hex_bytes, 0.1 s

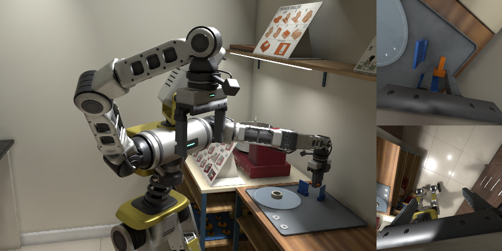R 32 232 680, 0 100 0, -67 0 -74, 110. L 622 692 1459, 0 100 0, 84 0 54, 28. Base. Camera 749, 1 27 96, 100 -2 0

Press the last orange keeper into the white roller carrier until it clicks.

8008008008008008000008547C46DA80A80376AC4D800800800
